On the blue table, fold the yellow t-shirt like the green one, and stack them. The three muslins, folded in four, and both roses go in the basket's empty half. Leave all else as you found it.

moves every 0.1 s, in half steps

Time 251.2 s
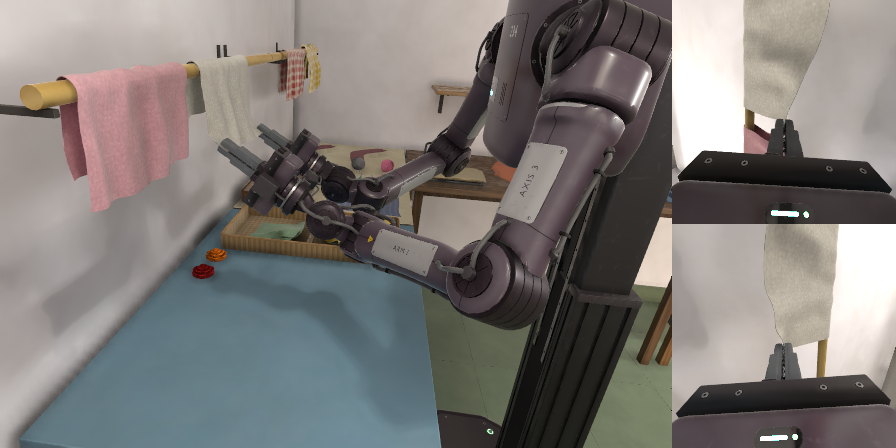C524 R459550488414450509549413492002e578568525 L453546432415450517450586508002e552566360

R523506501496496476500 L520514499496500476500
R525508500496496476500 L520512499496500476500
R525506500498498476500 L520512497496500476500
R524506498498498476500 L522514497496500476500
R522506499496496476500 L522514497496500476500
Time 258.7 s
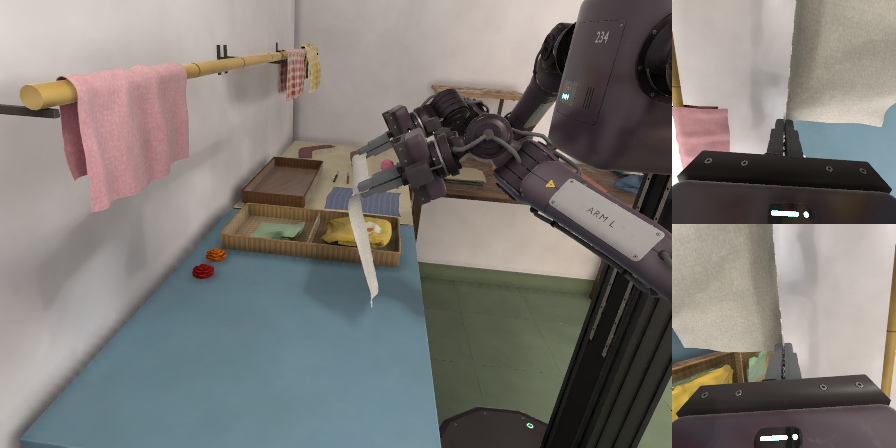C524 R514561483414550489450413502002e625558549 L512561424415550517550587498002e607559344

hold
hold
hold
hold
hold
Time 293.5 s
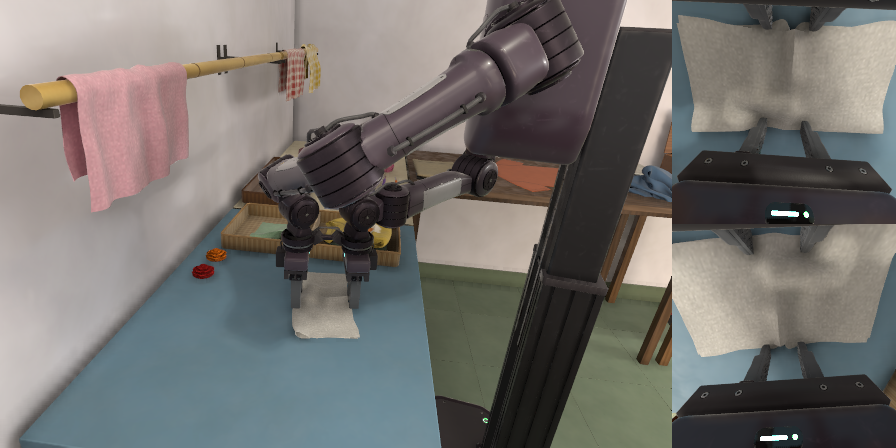C524 R516637453501600500494500600038e589575504 L485637452500600500500500400048e503539386

L501502504
L501502504
hold
L502502501
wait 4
R503504503500500500494 L502502501500498500495
hold
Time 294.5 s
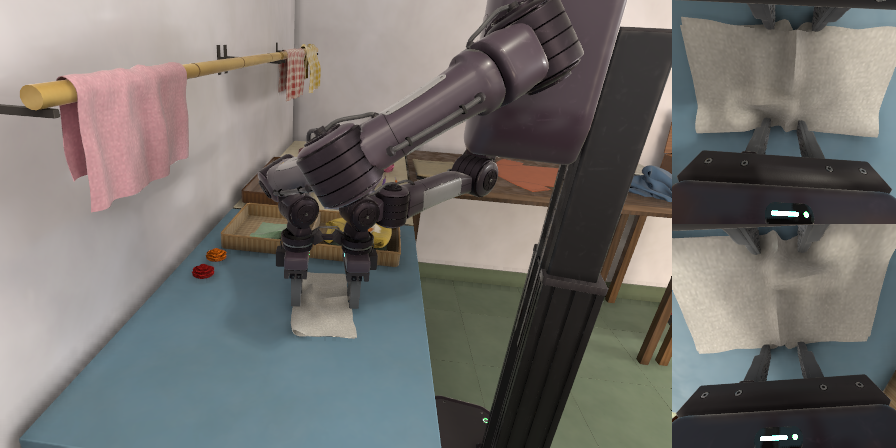C524 R516637453501600500494500600038e589575504 L485637452500600500501500400038e503540387

hold
hold
hold
hold
R504504501500500498496 L502502500500500500496
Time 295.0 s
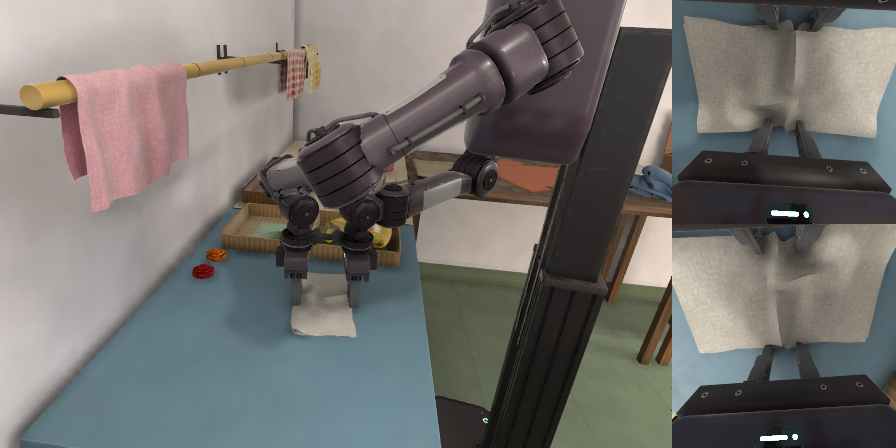C524 R516637453501600500494500600028e589575504 L485637453500600500501500400029e503540387

hold
L501502498
hold
R504504501500500500496 L501502498500500502495
hold
L501502498498500500500
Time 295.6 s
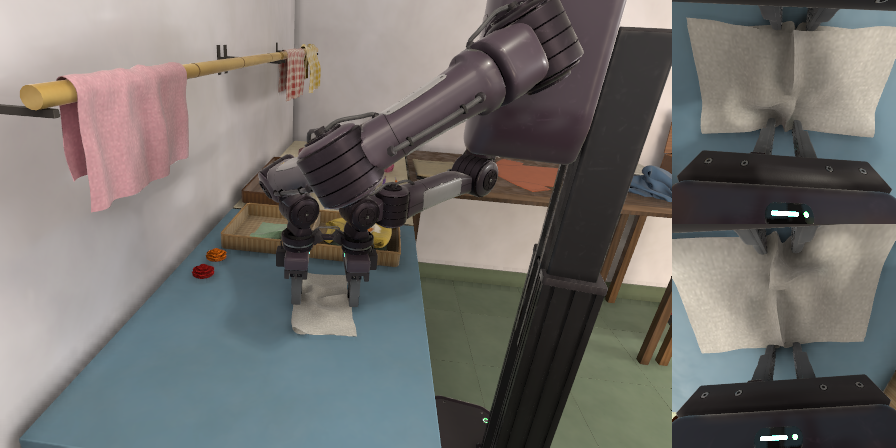C524 R516637453501600500494500600024e589575504 L485637452500600501501501400024e503539386

hold
R504504501500500500495 L501502498500500500495
R504504499
hold
hold
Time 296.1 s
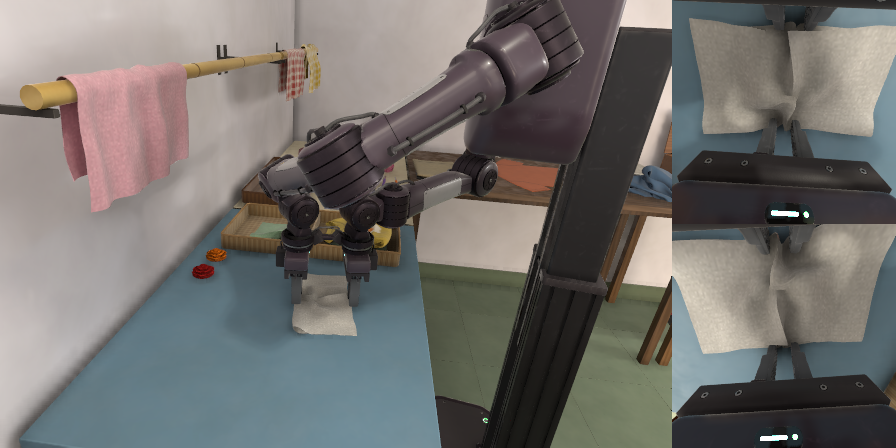C524 R516637452501600500494500600020e589575504 L485637452500600501501501400020e503539386

R504504501500500498496 L501502498498500500496
hold
R504504499 L501502498
R504504499502500500495 L501502496500500500495
hold
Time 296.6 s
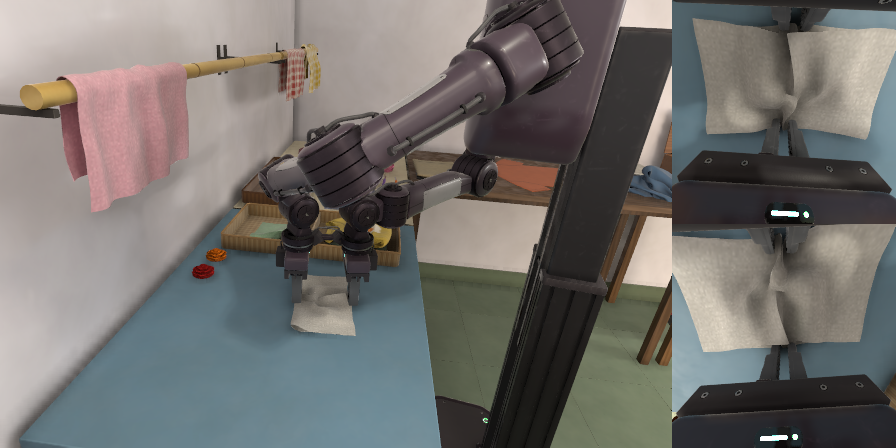C524 R516637452501600500494500600011e589575504 L485637452500600500501500400011e503539386

hold
R502504501500500500496 L501502498498500500496
hold
R504502499500500498495 L501500498500500502495
L501500496
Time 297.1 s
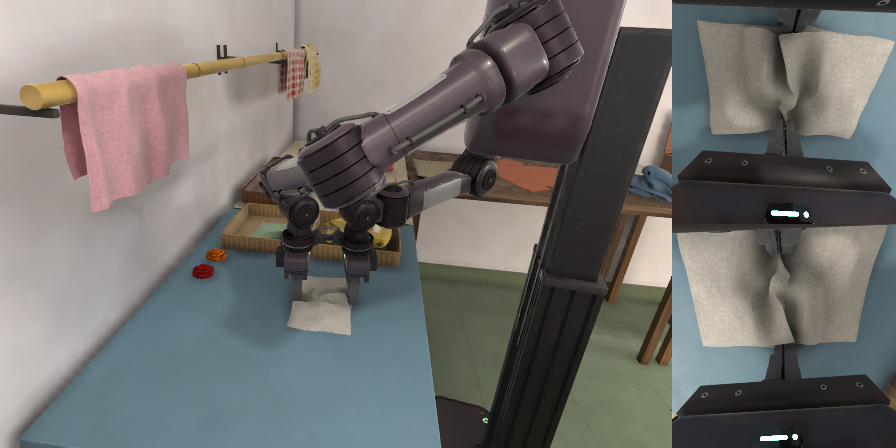C524 R516637452501600500494500600001e588575504 L485637452500600500501500400002e504539385

hold
R504502499
L500500498498500500500
hold
hold
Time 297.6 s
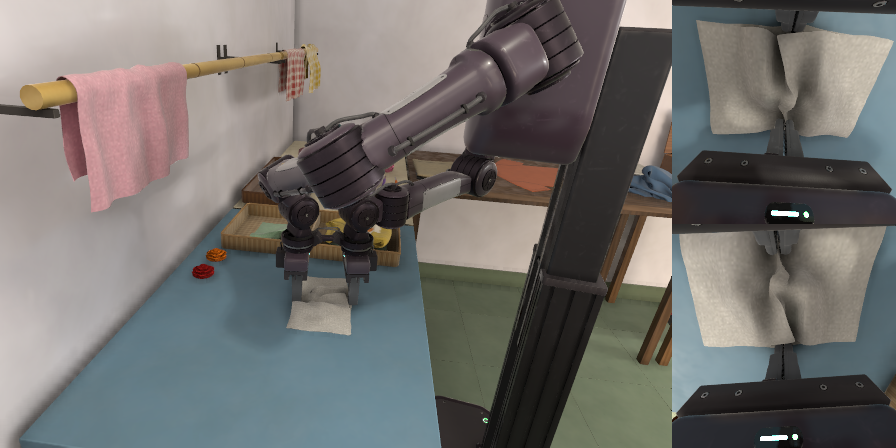C524 R516637452502600500494500600001e588575504 L485637451500600500500500400002e504539385

hold
R504498501500502500500 L500496500
R504490501500504502500 L500490500500498500500
R504482501499506502500 L500480500
R504476501499506504500 L502474500
R502474501 L502474501
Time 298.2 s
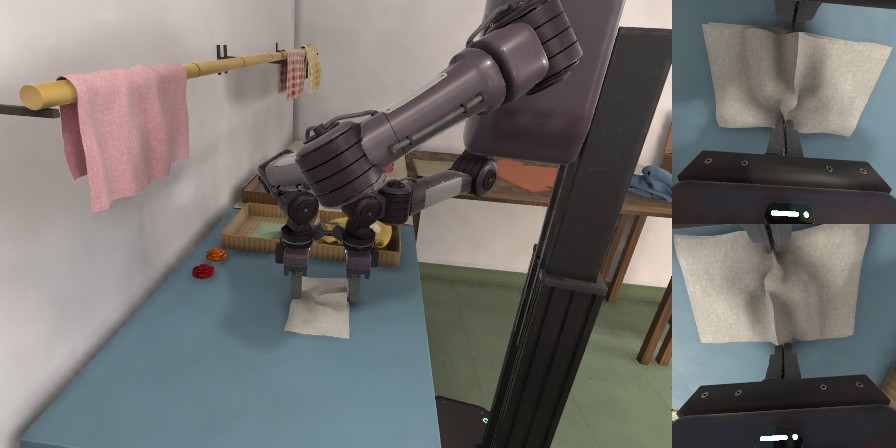C524 R516633451500600500498500600001e589575505 L485633451500600500501500400002e503538384

R502474501501502504500 L502474501
R502474500499500504500 L500474500
R502474501499500504500 L500474502
R502478501 L502478501
R502482501500500502500 L502480501e490484502
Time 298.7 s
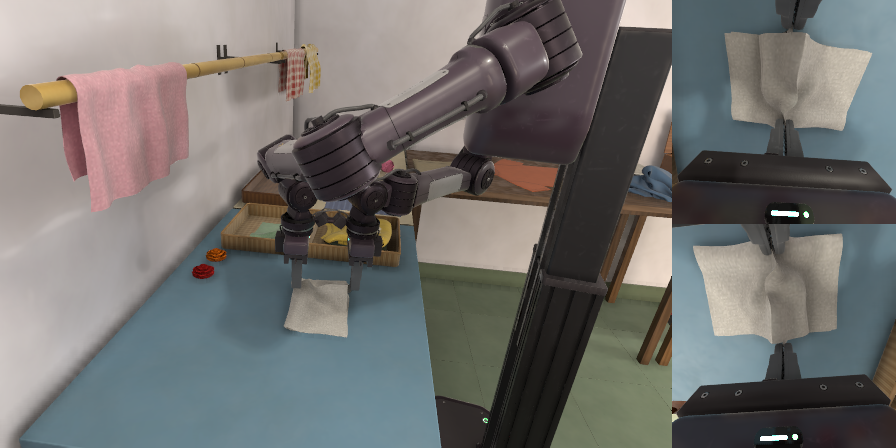C524 R516627452496600500499500600001e588575508 L485627451500600500501500400002e502536383

R502486500 L502486501e488480503
R502490501500500502500 L500490500e491484504
hold
R502498501
L502498501500498500500
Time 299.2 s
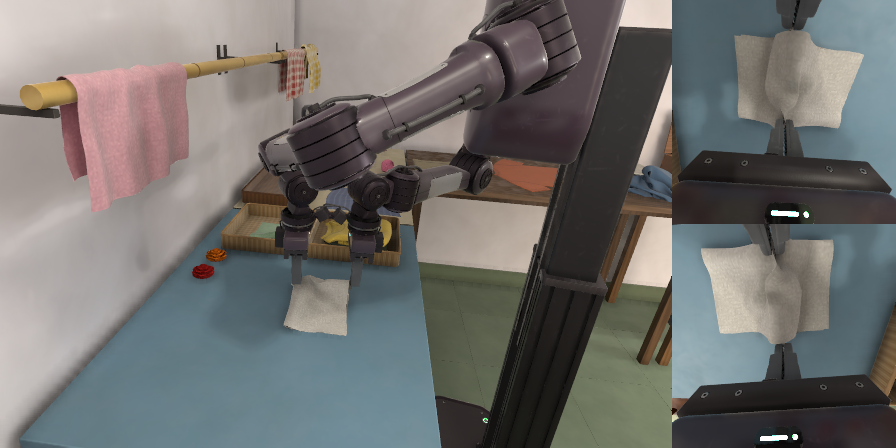C524 R516625452495600500498500600001e588575509 L485625451501600500501500400002e500532383

L502498501
hold
R502500501500500500519
R504500499
R505498497498500500540
R505498495498500500540
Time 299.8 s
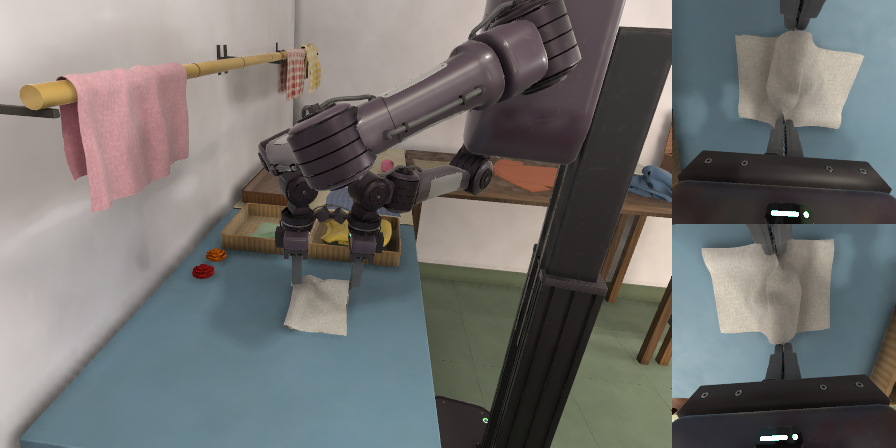C524 R516625451495600500498500600001e588575509 L485625451501600500502500400002e500533383

R505500495500500500540
R503498497500500500536
hold
hold
R502500501
hold
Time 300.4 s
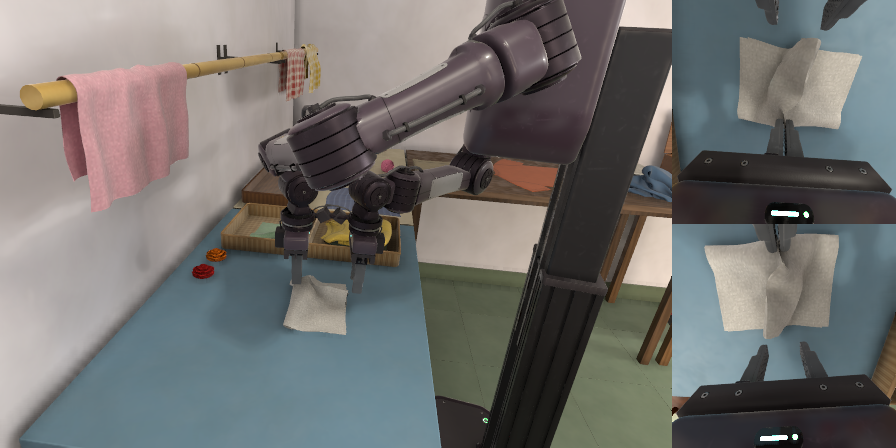C524 R517625450495600500498500600045e588575509 L485625451501600500502500400002e500533383

hold
hold
R501500496500500502506
R498502492501500504515
R495506487499500506500
R492508485500500508500
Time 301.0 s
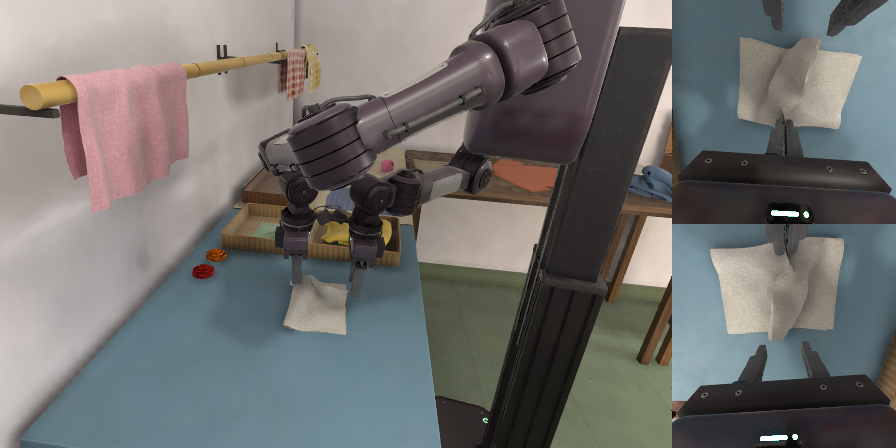C524 R516626448492600500498500600056e587575509 L485625451501600500502500400002e500533383

R489512490500500508500
R486516495500500508500
R485516497498500509500
R485514499500500508500
R486512501
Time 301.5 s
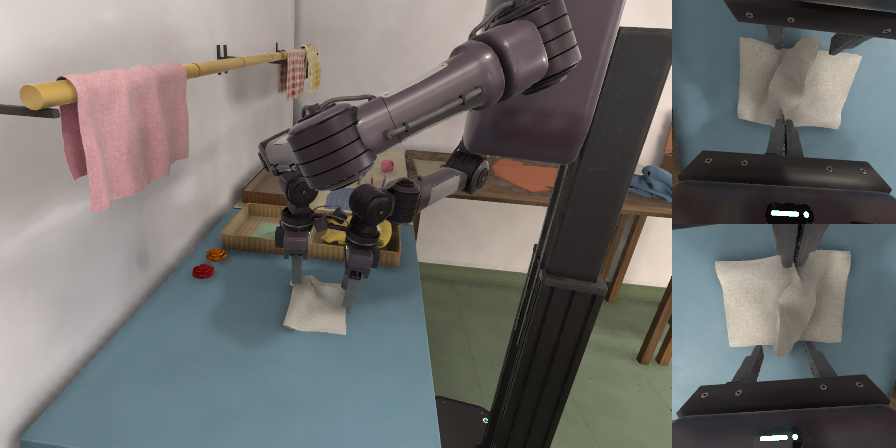C524 R511630447484599500499499600060e585575509 L485625451501600500502500400002e500533383

R488510501
R494506499
R496504501498500500500
hold
hold
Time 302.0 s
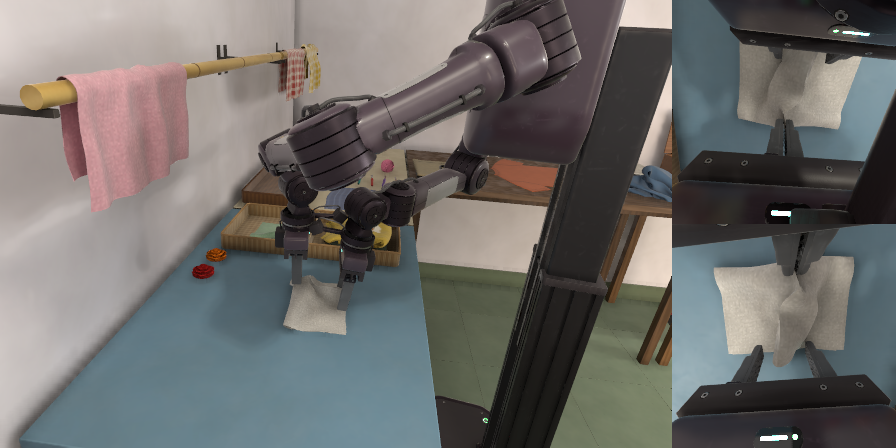C524 R509632446484599500498500600060e585574507 L485625451501600500502500400002e500533383

hold
hold
R500498500500500500486
hold
hold
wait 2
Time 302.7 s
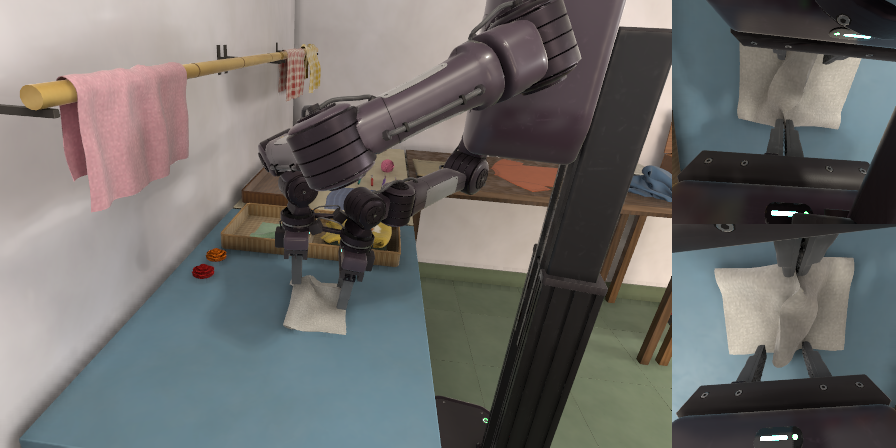C524 R509632446485599500498500600046e584574507 L485625451501600500502500400002e500533383

hold
R502500500500500500486
hold
R500498500
hold
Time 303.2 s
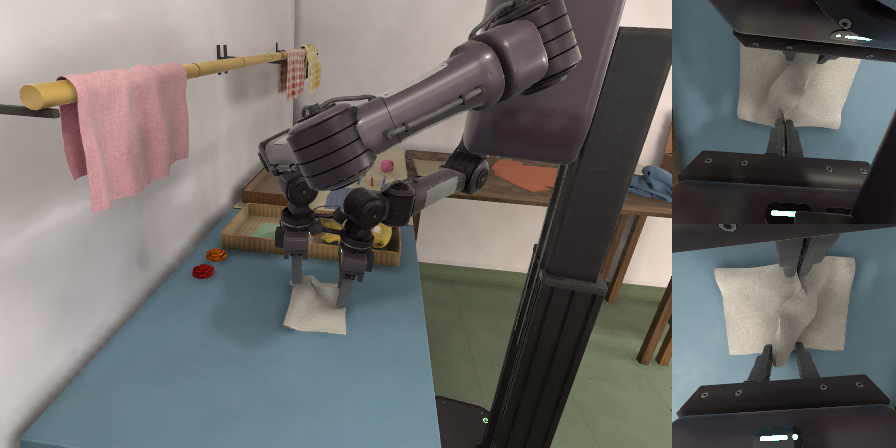C524 R509632446485599500498500600032e584574507 L485625451501600500502500400002e500533383

R502498501500500502490
R502498500500500502490
R502498500500500500497
hold
hold
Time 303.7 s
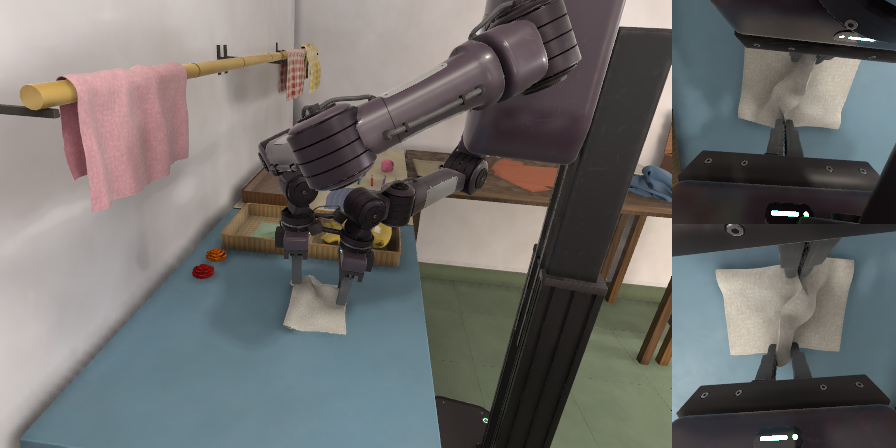C524 R509632446484599500498500600019e584574507 L485625451501600500502500400002e500533383

hold
R502498501500500500491
R500498500
hold
hold
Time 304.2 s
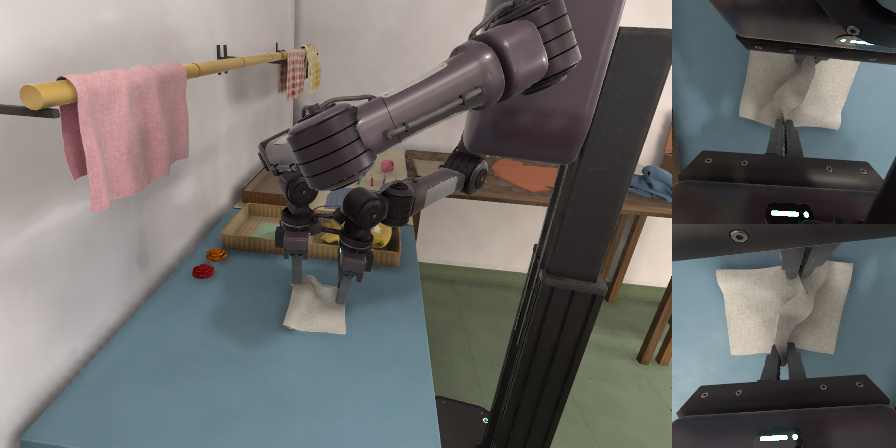C524 R508632446484599500498500600010e584574506 L485625451501600500502500400002e500533383

R502500501500500500495
R502500501500500500495
hold
hold
R502498501
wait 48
Re496500507
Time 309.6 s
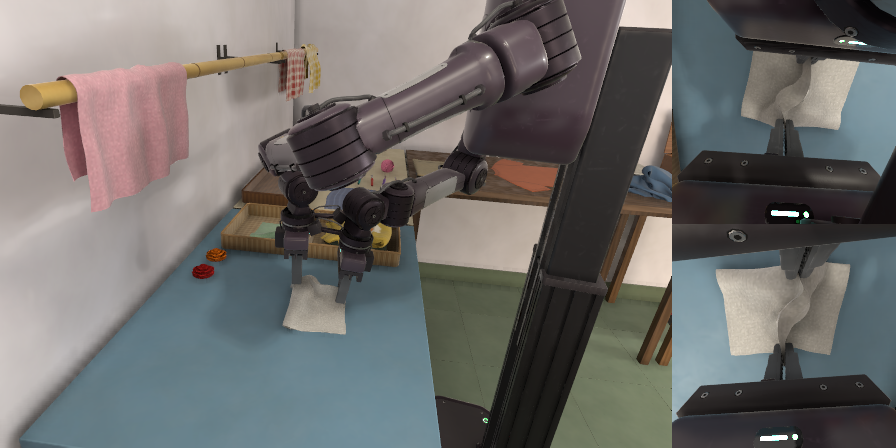C524 R508632446485599500498500600004e584574506 L485625451501600500502500400002e500533383

hold
Re492500510
hold
Re486496510
hold
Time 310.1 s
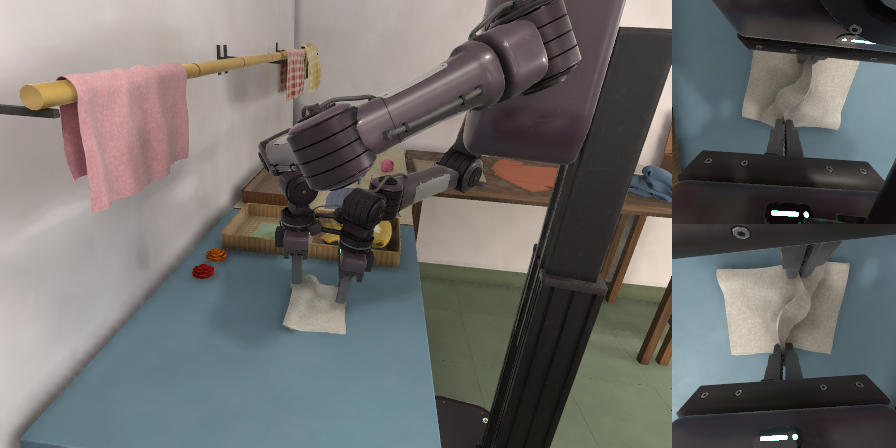C524 R508632446484599500498499600004e581574509 L485624451501600500502500400002e500533383

Re481496505
Re476494502
Re475492500
Re473492500
Re469492501
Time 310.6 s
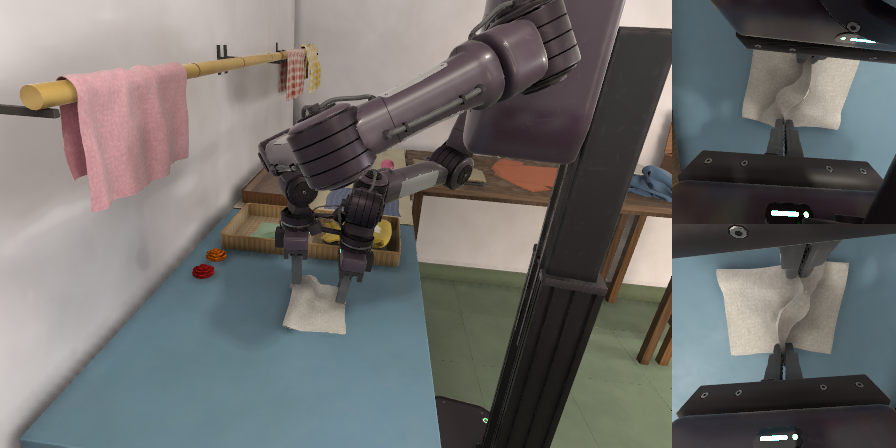C524 R508632446484599500498500600004e576572511 L485625451501600500502500400002e500533383

Re465490500
Re461486501
Re458482504
R502498500e454480507
Re450476508
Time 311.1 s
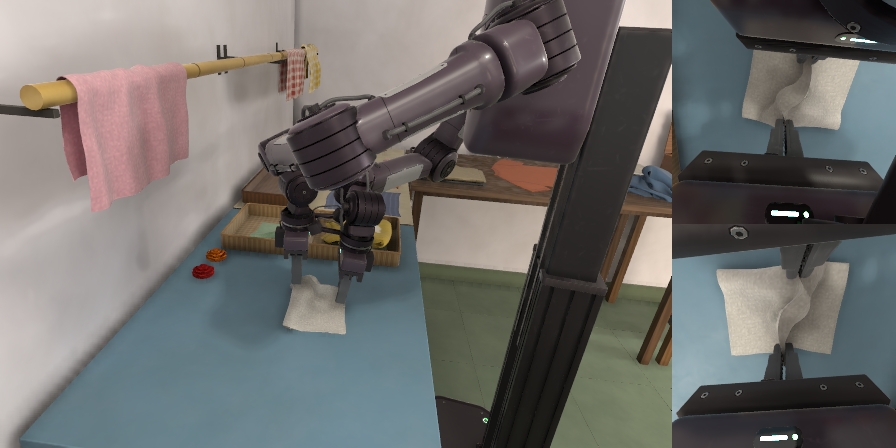C524 R508632446484599500498500600004e565568512 L485625451501600500502500400002e500533383

Re445472511
Re442466514
Re425452520
R503492503e415444523 L502494500500502500500
R503484505500502500500e413442523 L502490500e493488504
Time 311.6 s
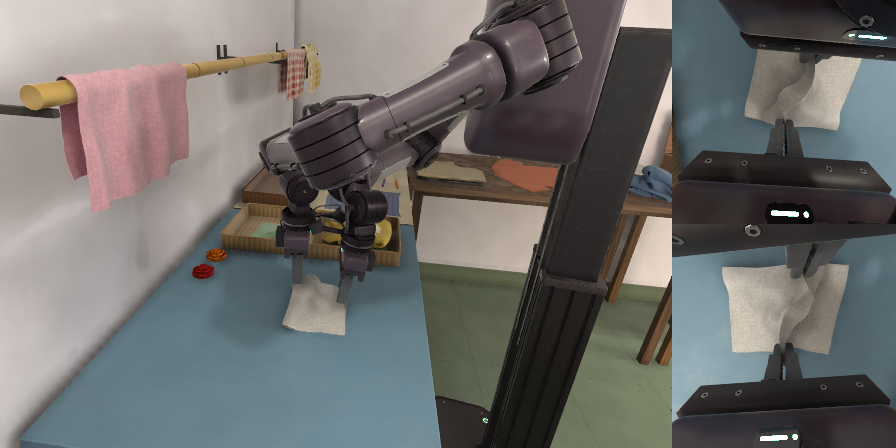C524 R508630446483599500498500600004e555562514 L485624451501600500501500400002e500532383

R500474516502506500500 L498486500500504498500e489480505
R505462505498506499500e476480504 L500480500500506498500e488480503
R505454505498506500500e431436515 L503476497500506498500e490480502
R506454509500506500500e418412518 L503476497500506498500e490478502
R504458516502504500500e434418516 L500474500500504498500e489474505
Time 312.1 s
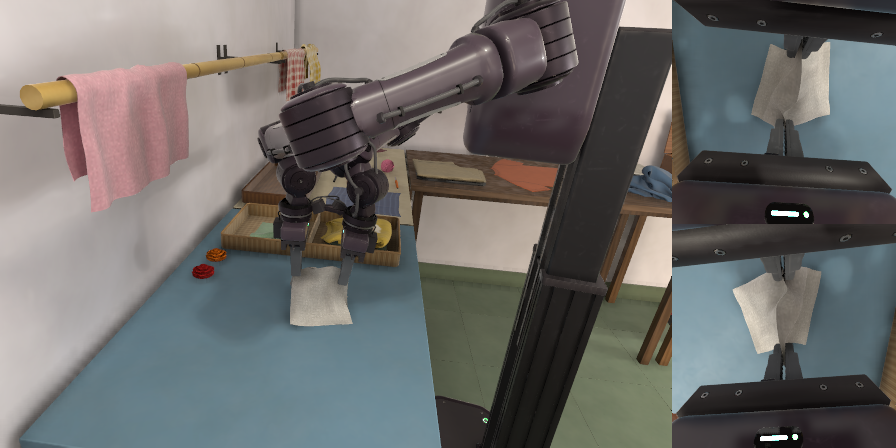C524 R509620448484599500504501600004e540549518 L484619450503600500496500400002e498527383

R504458516e452430516 L499472504500502498500e487470507
R505458519500498500500e463440519 L502468510500498498500e486468510
R506458523500494500500e473448523 L503462514500494500500e487466513
R506460523500492500500e481454523 L504460516500492500500e487464513
R505460521500492500500e483456523 L502460516500492500500e487462515
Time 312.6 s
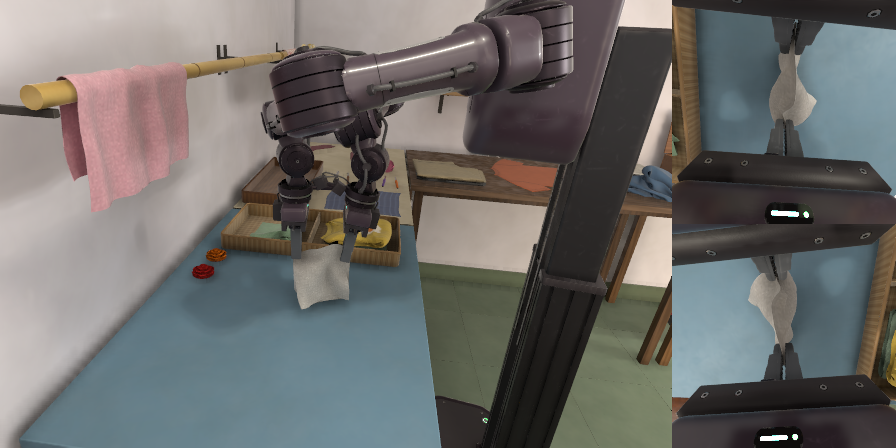C524 R510609453483599500500500600004e531533524 L484609453504600500500500400002e494517385

R504462524500492502500e485456524 L502462516500492500500e488462517
R504464526500492502500e488454526 L504464517500492500500e490462519
R505468530500492500500e491452531 L505470521500492500500e490466525
R507476535500490500500e496454536 L507476527500490500500e489470531
R506482542500490500500e499454539 L506480532498490500500e492472537
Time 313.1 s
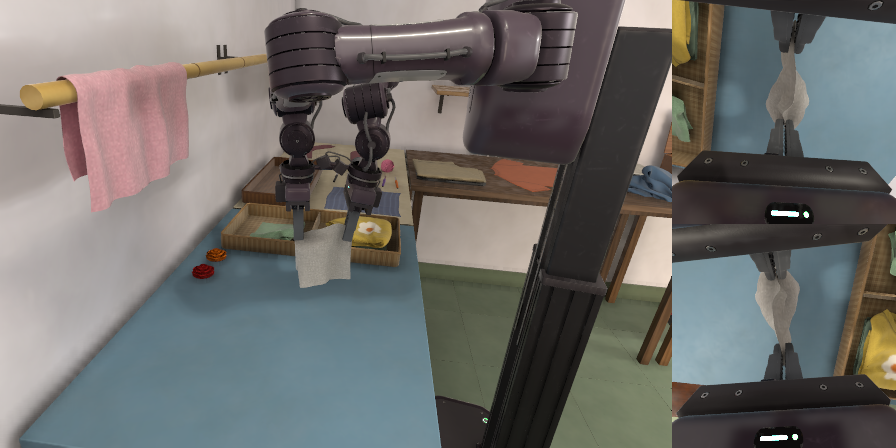C524 R510601461482598498491500600004e528520532 L485601459504600501509500400002e492507390

R506482542500492502500e502454541 L506482534500492500500e492478537
R506482542500492502500e506454540 L508482535500492500500e491482531
R507480539500490500500e507452539 L508482531500490502500e495478532
R507480539500490500500e512460540 L508482531500490502500e496472534
R506482540500490500500e517474543 L506482534500490500500e497472538
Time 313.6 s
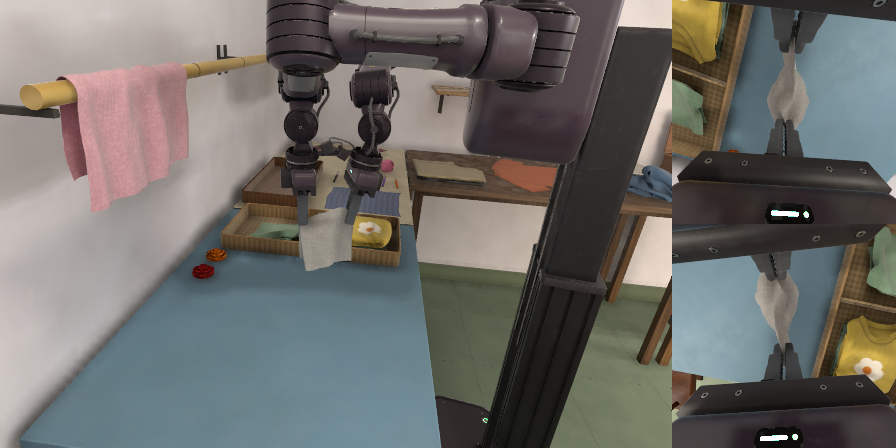C524 R512597472482598497483500598004e530508543 L486597468503600501517500402002e490500399

R506484540500490500500e521484544 L506482532500490500500e500478535
R504484540500488502500e523488544 L505484530500490500500
R498486542502486501500e522486542 L503486528502486501500
R493490541502482501500e524484539 L500490527504482501500
R491492539504480501500 L498492525504480501500
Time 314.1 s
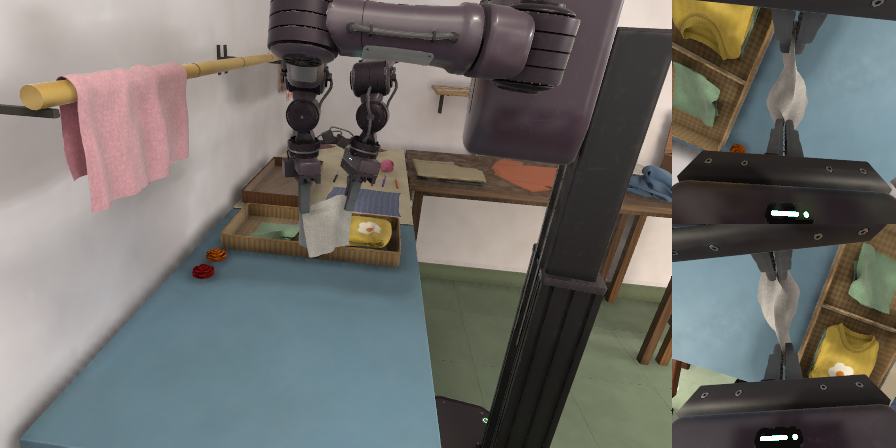C524 R511593484481598495469499595004e536503554 L486593476503600503531502405002e490498405

R490492542505480503500 L497494523504480499500
R488492542505480503500 L497494523504480499500
R490494542502480501500 L500492525504478501500
R490492542502480501500 L498492525504478501500
R491492541505480503500 L497492523504480501500
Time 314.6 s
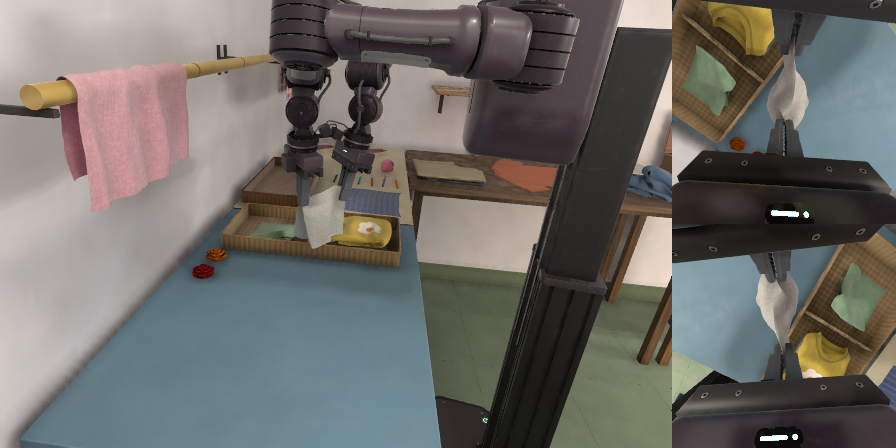C524 R507591496480598495451495587004e543500564 L485592483502600507549505413002e490499408

R494494528502484501500 L500494516504486501500
R498496511
hold
hold
R501498498502500501500
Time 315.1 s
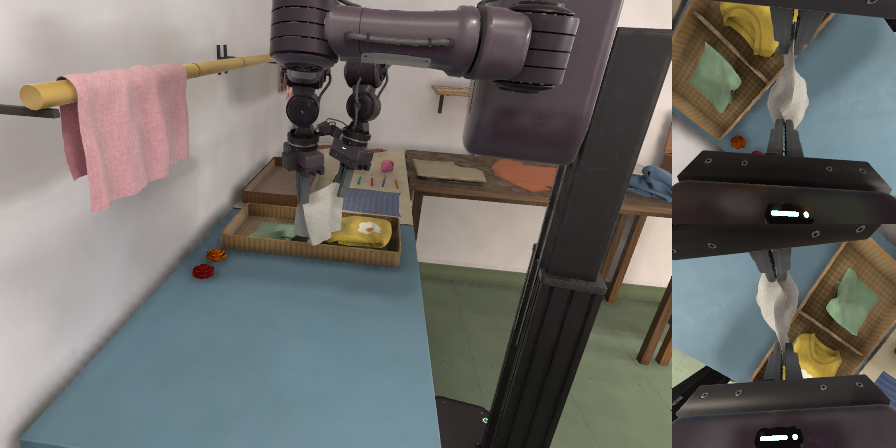C524 R506591498480598495447494584004e546499567 L485591485501600509553507415002e490500409

hold
R502500500500500500500 L501498498
hold
L501500496
L501500498
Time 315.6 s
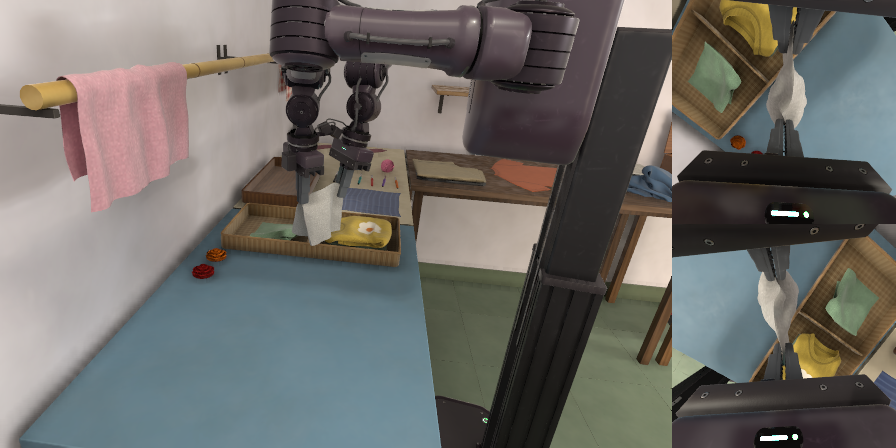C524 R506591499480598495447494584004e546499566 L485591484501600509553507415002e490500408

hold
hold
R496494517502492501500 L500496508502490500500
R492492535503482503500 L496492519504482501500
R487494540505480503500 L496494526505480503500
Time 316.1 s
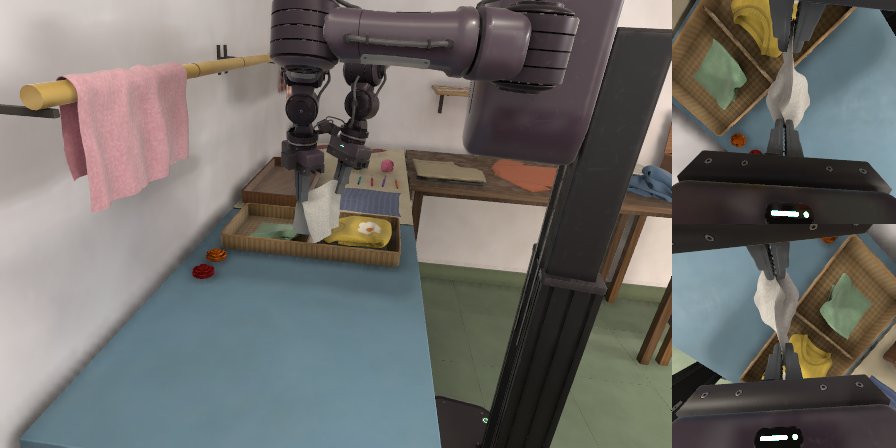C524 R505590503479598495440491580004e549499569 L484590487500599511560509420002e490500409

R485496539505480505500 L496496526507480504500
R482496535506480507500e523488517 L495496524508480506500
R481496533506480509500 L495496522510480508500
R479496532509480510500 L495498522510480508500
R479498534509480510500 L495498520510480508500
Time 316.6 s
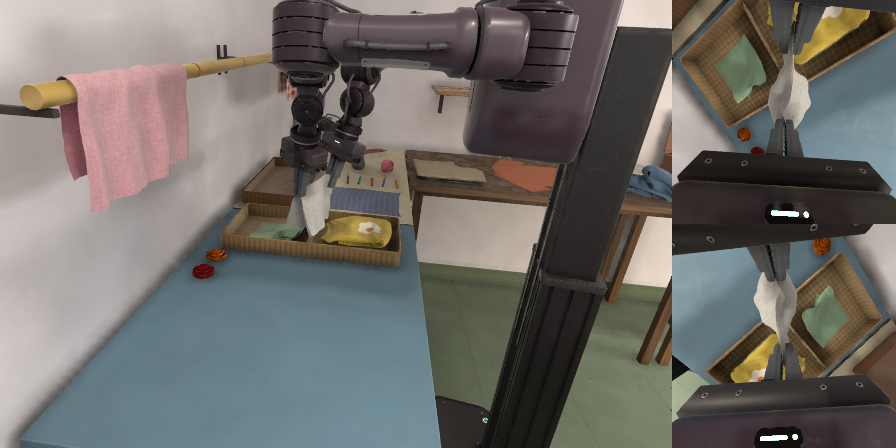C524 R499590513473596497427482566004e555496573 L482590494492598518573518434002e490502411

R479496534507480511500 L493496522510482508500
R481496533506480509500 L493498522510482508500
R479498532506480509500 L493498522510482508500
R479496532507482511500 L493496522510480508500
R479496532509482510500 L493496520510480506500
